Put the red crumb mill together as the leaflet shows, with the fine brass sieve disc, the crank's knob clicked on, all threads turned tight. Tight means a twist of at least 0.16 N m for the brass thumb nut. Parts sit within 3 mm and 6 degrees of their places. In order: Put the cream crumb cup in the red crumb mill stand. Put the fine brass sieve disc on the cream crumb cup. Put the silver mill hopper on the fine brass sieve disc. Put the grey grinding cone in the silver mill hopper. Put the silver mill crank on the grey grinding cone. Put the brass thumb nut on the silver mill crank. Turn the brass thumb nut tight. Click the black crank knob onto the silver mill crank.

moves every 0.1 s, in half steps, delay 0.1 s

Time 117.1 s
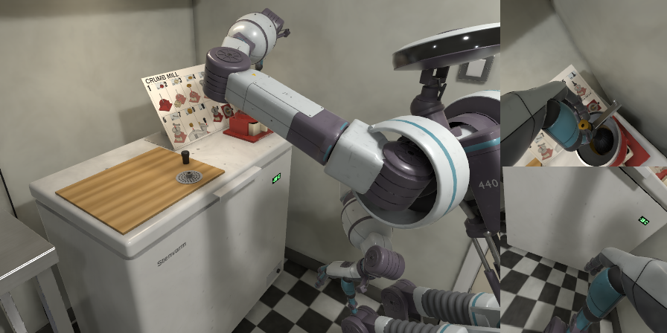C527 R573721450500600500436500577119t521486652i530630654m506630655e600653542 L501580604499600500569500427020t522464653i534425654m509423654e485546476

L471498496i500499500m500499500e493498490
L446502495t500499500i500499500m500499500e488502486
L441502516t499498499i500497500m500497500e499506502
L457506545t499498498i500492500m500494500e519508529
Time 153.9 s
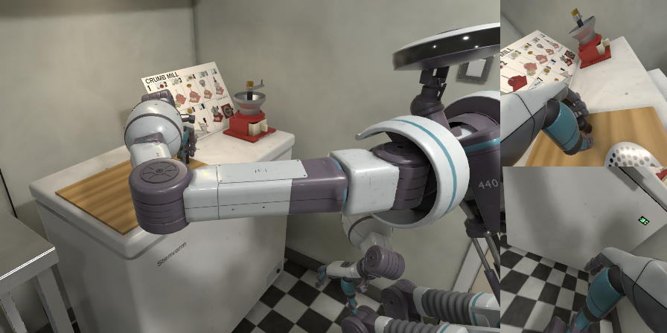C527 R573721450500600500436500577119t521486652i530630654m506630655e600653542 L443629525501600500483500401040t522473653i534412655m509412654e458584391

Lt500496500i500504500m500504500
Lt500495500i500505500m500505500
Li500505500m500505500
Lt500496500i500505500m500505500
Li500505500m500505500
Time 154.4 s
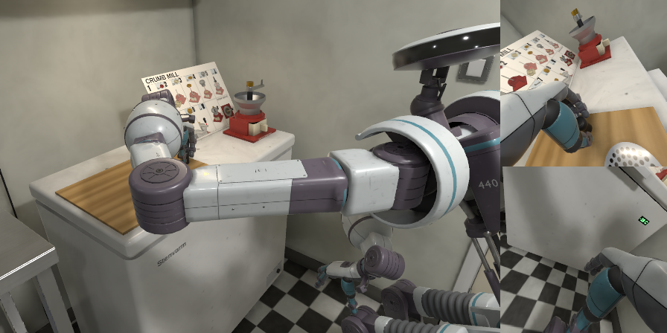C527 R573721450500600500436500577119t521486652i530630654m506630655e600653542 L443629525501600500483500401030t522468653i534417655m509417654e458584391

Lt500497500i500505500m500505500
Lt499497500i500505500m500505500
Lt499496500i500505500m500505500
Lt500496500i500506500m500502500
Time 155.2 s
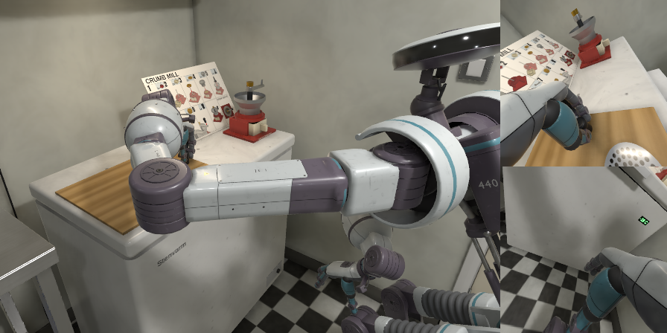C527 R573721450500600500436500577119t521486652i530630654m506630655e600653542 L443629525501600500483500401017t521463653i534428655m509424655e458584391

Lt502479494
hold
Li498509497
L500498500t502481494
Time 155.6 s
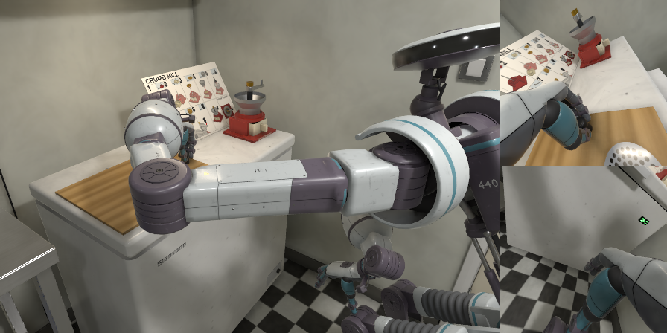C527 R573721450500600500436500577119t521486652i530630654m506630655e600653542 L443629525501600500483500401014t522460653i534428654m509425654e458584391

hold
L500494500
L501492498
L501484498
L500476500
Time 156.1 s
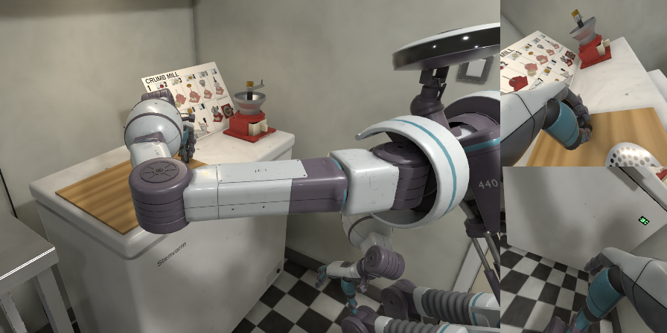C527 R572721450500600500436500577119t521486652i530630654m506630655e600653542 L443628525501600500483500401014t522460653i534428654m509425654e458583391

L505458506t502479493i498511496m499512495
L511444516500498500500t502478493
L525432533500494500500e496476532
L538428553500490500500e495468546
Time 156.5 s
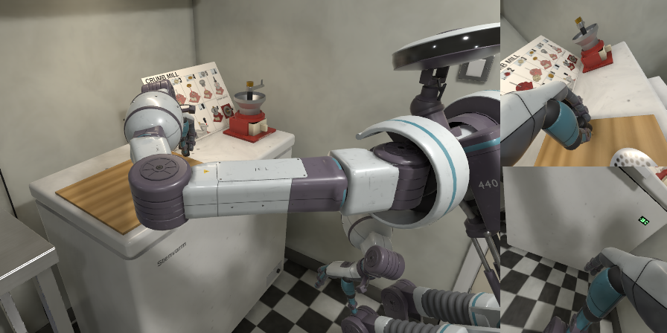C527 R572721450500600500436500577119t521486652i530630654m506630655e600653542 L444620527501600500483500401014t522460653i534428654m509425654e458582393

L550428567499488502500t502481494i498509497m499511495e496466562
L552432571499486502500e498468566
L554436572500484500500e500468570
L554440572500482500500e503468570
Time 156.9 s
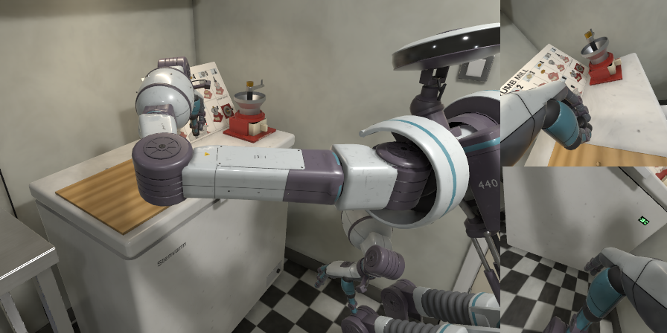C527 R572721450500600500436500577119t521486652i530630654m506630655e600653542 L454605540501600500492500400014t522460653i534428654m509425654e457575405

L554440575502482501500e506464572
L556440576502482501500e510460577
L556442576502480501500t502477493i497511496m499512495e514458578
L556444576502480501500t502474491i497513495m499514494e518460580
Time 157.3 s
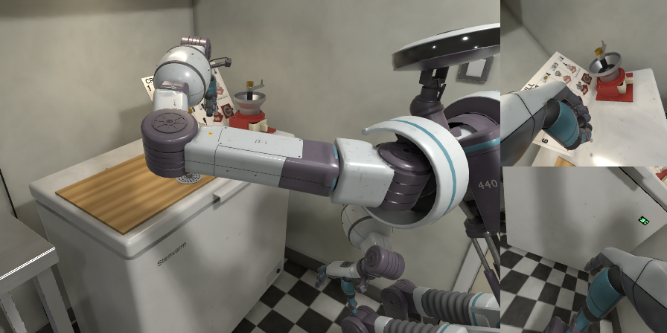C527 R572721450500600500436500577119t521486652i530630654m506630655e600653542 L465592556501600500505500400014t522460653i534428654m509425654e459567420

L557446577502480501500t503473490i497514495m499515493e524454582
L559450579502478501500
L559452579500478503500
L558448580502480501500
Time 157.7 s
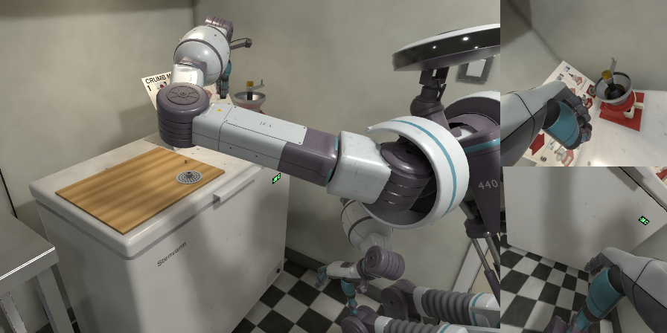C527 R573721450500600500436500577119t521486652i530630654m506630655e600654542 L477581572501600500521500402013t522460652i534428654m508425654e463558438

L559454581500480500500e546452589
L559456581502480501500e552450588
L561458583500480503500e557456585
L561464583500480503500e563462589
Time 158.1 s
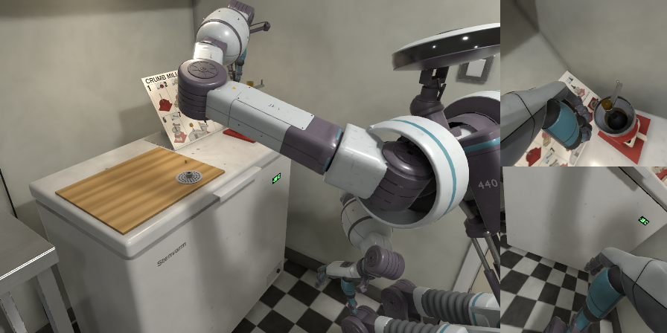C527 R572721450500600500436500577119t521486652i530630654m506630655e600653542 L489571590501600500535500406013t522460652i534428654m508425654e473548457

L563468587502482501500e569466588
L563476587502484501500e574468588
L563486587500484503500
L563500587500486503500
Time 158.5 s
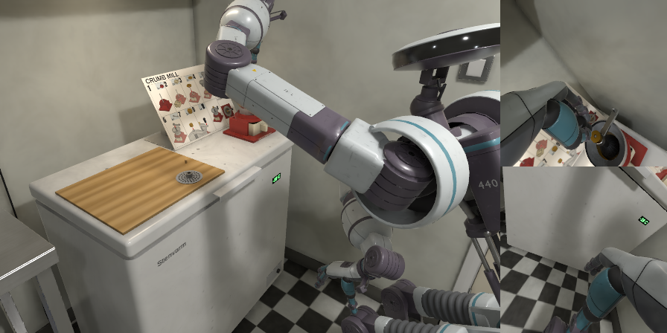C527 R573721450500600500436500577119t521486652i530630654m506630655e600653542 L502564608501600500547499412013t522460652i534428654m508425654e487541477

L555528573502488501500
L538554556502490501500
L519558532502494501500e517520525
L506544512502496501500t502474491e501512506
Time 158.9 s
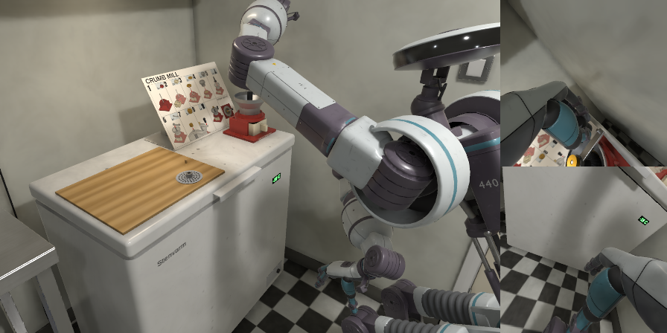C527 R573721450500600500436500577119t521486652i530630654m506630655e600653542 L513568623500600499556499417013t522460652i534428654m508425654e501542492

L502522501t501476491i497513495m500514494
L501508498t501479493i497511496m500512495
Lt501482494i498510496m500511495
hold
